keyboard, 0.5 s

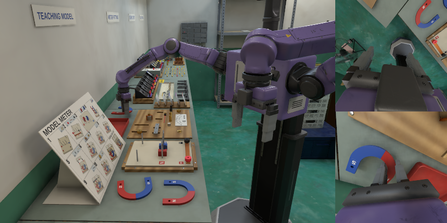R -267 523 1405, 0 100 -1, 54 -1 -84, 26. L 217 281 599, 0 100 0, -49 0 87, 94. Base. Camera 558, -1 35 94, 100 2 0

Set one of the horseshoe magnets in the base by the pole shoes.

R> d50 r52 s84 q2 x10
